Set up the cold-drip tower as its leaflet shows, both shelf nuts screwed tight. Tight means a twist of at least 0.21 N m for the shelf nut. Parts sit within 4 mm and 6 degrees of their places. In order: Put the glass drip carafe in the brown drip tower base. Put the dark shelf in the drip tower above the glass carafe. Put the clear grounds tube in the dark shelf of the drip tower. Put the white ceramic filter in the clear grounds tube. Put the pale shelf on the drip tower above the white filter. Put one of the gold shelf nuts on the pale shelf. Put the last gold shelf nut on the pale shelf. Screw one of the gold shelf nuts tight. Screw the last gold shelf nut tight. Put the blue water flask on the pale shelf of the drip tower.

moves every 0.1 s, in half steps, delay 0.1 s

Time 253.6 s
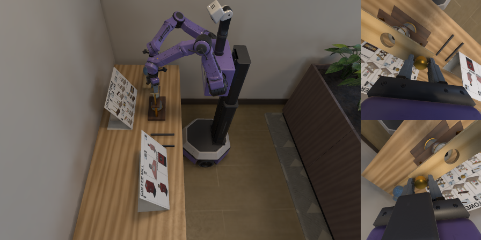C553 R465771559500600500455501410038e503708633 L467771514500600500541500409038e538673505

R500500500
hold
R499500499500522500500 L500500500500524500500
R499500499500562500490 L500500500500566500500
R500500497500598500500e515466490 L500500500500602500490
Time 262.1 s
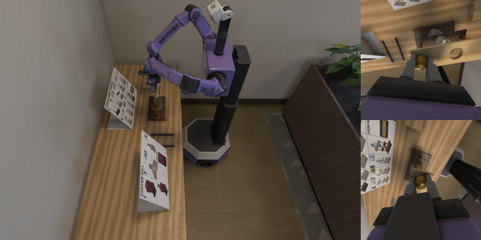C553 R465772559500600500584500554029e528678600 L466772514500600500534500594029e521697454

R499500499500500500514 L501500499500500500514
R499500499500500500509 L501500499500500500509
hold
hold
R501500501500492500500 L501500501499492499500
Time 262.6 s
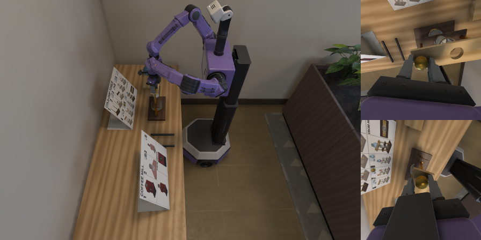C553 R465771559500600500585500553038e527678600 L467772514500600500534500594038e521697453

R501500501500458500500 L501500501500456500500e503490508
R501500501500420500500 L501500501500414500500
R500500500500392500500e469514553 L500500500500386500500
R500500500500384500500 L499498501500376500500
R500500500500382500500 L499498501500374500500
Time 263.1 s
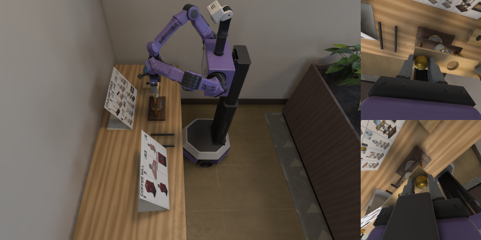C553 R465772559500600500550500587038e525679605 L467772514500600500483500599038e523693456

R500500500500382500500 L500498500500374500500
R500498500500382500500e468526552 L501500499500374500500e518460545
R500500500500382500500 L501500499500374500500
R500500500500382500500 L500500500500374500500
R500500500500382500500 L499498501500376500500
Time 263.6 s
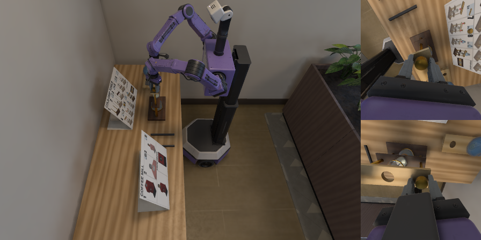C553 R465771559500600500461500592038e517685617 L467772514500600500409500541038e527684466

R501500501500382500500e469538542 L500498500500376500500
R501500501500382500500 L500498500500374500500
R500500500500382500500 L500500500500374500500
R500500500500382500500e474544531 L500500500500374500500
R500500500500382500500 L500500500499376499500
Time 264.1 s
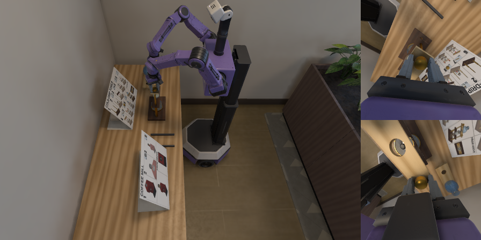C553 R465771559500600500403500525038e511693625 L467772514500600500415500447038e532676480

R500500500500382500500 L500500500500376500500
R500500500500382500500e478544523 L500500500500376500500
R500500500500382500500 L501500499500374500500
R500500500500382500500 L501500499500374500500
R500500500500388500500e482542516 L500498500500382500500
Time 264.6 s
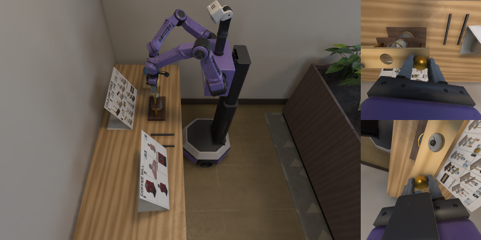C553 R465771559501600500421501438038e506703631 L467772514500600500496500400038e536673496

R500500500500422500500 L500498500500418500500
hold
R501500499500490500500
R501500499500498500484 L500500500500500500484
L500500500500500500500
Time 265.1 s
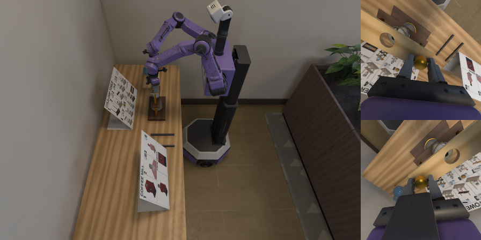C553 R465771559501600500455501411033e503709633 L467772514500600500541500409038e538673505

hold
hold
R500500497500508500500 L501500499500508500500
R500500497500542500490 L501502499500544500500
R500500497500580500500 L501502499500584500490
R500500497500608500500e517462488 L501502499500614500500
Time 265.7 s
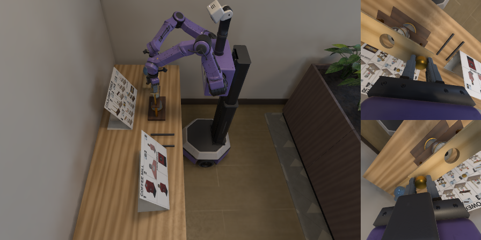C553 R465771559501600500449501414029e503708633 L467772514500600500534500406029e538673503

R500500497500618500500 L501502499501624499500
R500500497500620500500 L500502500501628499500
R500500497500620500500e522458480 L500502500500628500500
R500500497500618500500 L500502500500628500500
R500500497500618500500 L500502500500626500500
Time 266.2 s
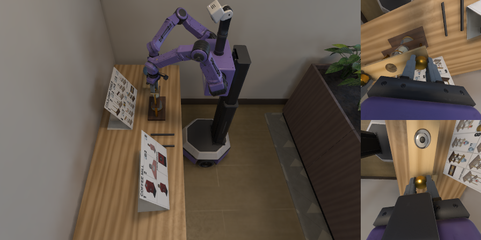C553 R465771559501600500401501484029e508698629 L467772514500600500446500416029e534674489

R500500497500618500500e526460469 L500502500501626499500
R500500497500620500500 L501502501501628499500
R500500497500620500500 L501502501501628499500
R500500497500620500500e529464461 L501502501501628499500e475538430
R500500497500620500500 L501502501501626499500
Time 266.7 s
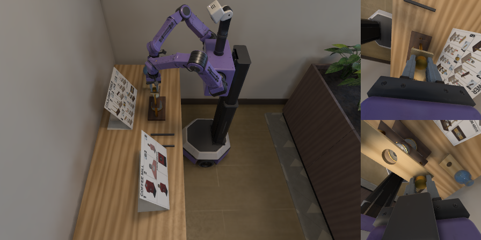C553 R465772559500600500427501569029e514689622 L467772514500600500400500498029e530679474

R500500497500618500500 L501502501501626499500
R500500497500618500500e531470452 L501502501501626499500
R499500499500620500500 L503502500501628499500
R499500499500620500500 L503502500500628500500
R499502499500620500500e531480447 L503502500500628500500
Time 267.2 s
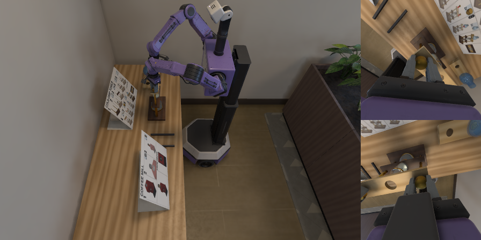C553 R465772559500600499510501599029e520682612 L466772514500600500442500581029e525688461

R499500499501618501500 L503502500500628500500
R499500499501612501500 L503502500499620499500
R499500499501578501500 L501502499499584499500e487534476
R499500499500540500500
hold
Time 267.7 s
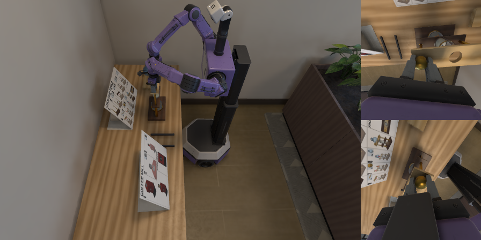C553 R465772559500600500582500558029e527678601 L466772514500600500528500596029e521697454

hold
hold
R499500499500500500515 L501502499500500500514
R499500499500500500509 L501502499500500500509
hold
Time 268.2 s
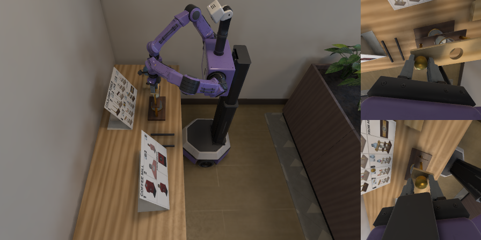C553 R465771559499600500585501553044e528678600 L467772514500600500533500594043e521698453

hold
R501500501500476500500 L501498501499478499500
R501500501500438500500e483508533 L501498501500436500500
R501500501500402500500 L501498501500398500500
R501500501500386500500 L499500501500380500500
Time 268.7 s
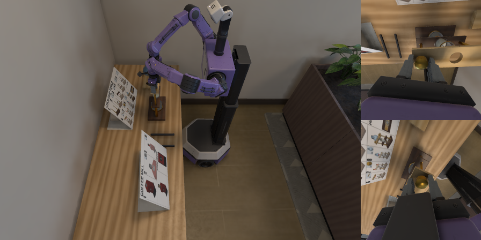C553 R465772559500600500571500570038e526679602 L467772514500600500511500599038e521696454

R500500500500382500500 L499500501500374500500
R500500500500382500500e465522552 L500500500500374500500
R500500500500382500500 L501498499500374500500
R500500500500382500500 L500498500500374500500
R500500500500382500500e467534546 L500500500500374500500e519462550
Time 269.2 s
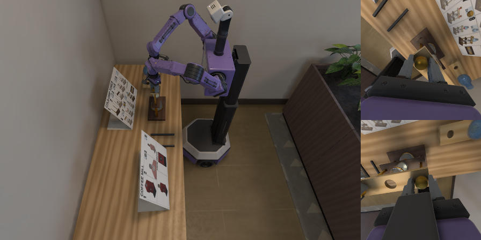C553 R465772559500600500488500599038e519683614 L467772514500600500425500566038e526686463

R500500500500382500500 L500500500500374500500
R500500500500382500500 L500500500500376500500
R500500500500382500500e470540538 L500498500499376499500
R500500500500382500500 L500498500499374499500
R501500501500382500500 L500498500500374500500
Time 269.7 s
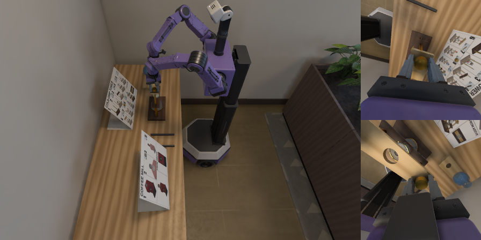C553 R465772559500600500414501550038e512691623 L467772514500600500403500474038e530678475

R501500501500382500500e475542529 L500500500500374500500
R500500500500382500500 L501500499500376500500
R500502500500382500500 L500500500500376500500
R500502500500382500500e478544520 L500500500500376500500
R500500500500382500500 L501500501500374500500
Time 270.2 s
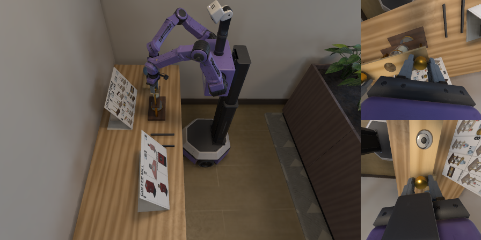C553 R465772559501600500404501470038e507700630 L467772514500600500458500409038e535674491

R500500500499382501500 L501500501500374500500
R500500500499404501500e485538513 L500500500500398500500
R500500500500442500500 L500498500500440500500
hold
L501500499500496500500
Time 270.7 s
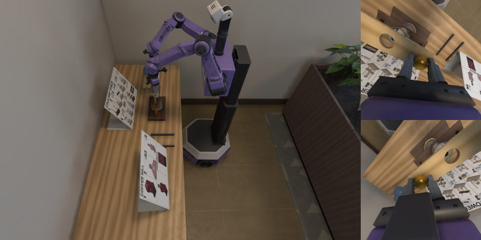C553 R465772559501600500455500411038e503709633 L467772514500600500541500409038e538674504

R501500499500500500484 L500502497500500500484
L500500500
hold
hold
R501500499500522500500 L500500500500524500500
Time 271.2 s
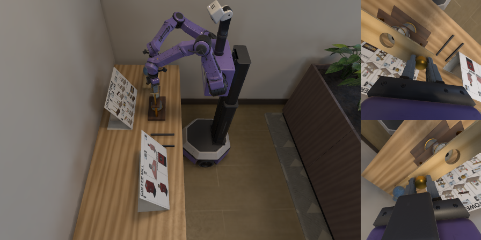C553 R465772559501600500456501410029e503709633 L467772514500600500541500409029e538674504

R501500499500562500500 L501500499500566500490
R500500497500598500490e514464488 L501500499500602500500
R500500497500614500500 L501500499500620500500
R500500497500618500500 L500500500500626500500
R500500497500618500500e521458478 L500500500500628500500
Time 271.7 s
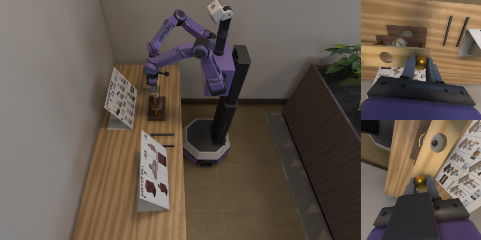C553 R465772559501600500414500449029e505703631 L467772514500600500482500402029e536673497

R500500497500620500500 L500500500500628500500
R500500497500620500500e522460474 L500500500501626499500
R500500497500620500500 L500500500501626499500
R500500497500618500500 L501500501501626499500
R500500497500618500500e526462464 L501500501501626499500e475532427
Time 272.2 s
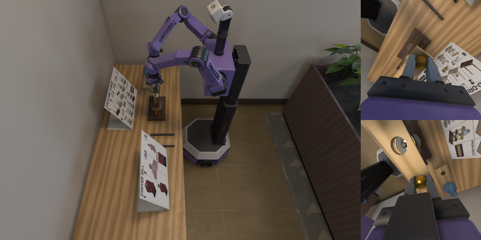C553 R465772559500600499404500529029e510694626 L467772514500600500413500451029e532676481

R500500497500620500500 L501500501501626499500
R500500497500620500500 L501500501501626499500
R500500497500620500500e528468455 L501500501501628499500
R500500497500620500500 L501500501501628499500
R499500499500620500500 L501500501501626499500
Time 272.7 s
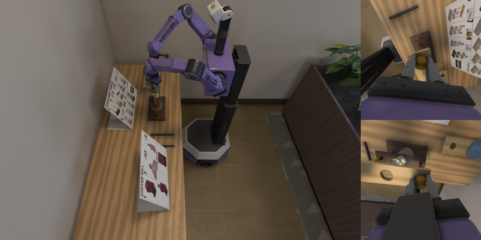C553 R465772559500600499474501597029e517685618 L466772514499600500416500554029e527683467

R499500499500618500500 L503500500501626499500
R499500499500618500500e530480448 L503500500500626497500
R499500499500618500500 L503500500500626497500
R499500499500620500500 L503500500500626497500
R499500499500598500500 L503500500500604500500e485542469
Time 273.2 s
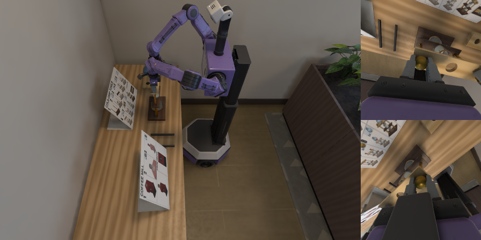C553 R465772559500600499553501585029e524680607 L466772514500600500487500599029e523693457

R499500499501558501500 L503500500500562500500
hold
hold
R499500499500500500500
hold
R499500499500500500514 L501500499500500500515
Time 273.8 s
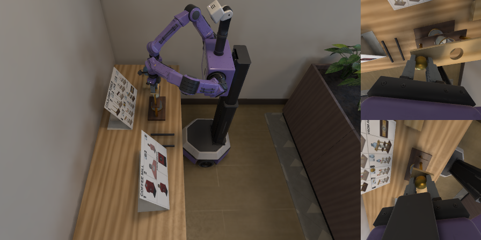C553 R465772559500600500584500554029e527678601 L466772514500600500534500594029e521698453

R499500499500500500509 L501500499500500500509
hold
hold
R501500501500478500500 L501500501500476500500
R501500501500438500500 L501500501500434500500
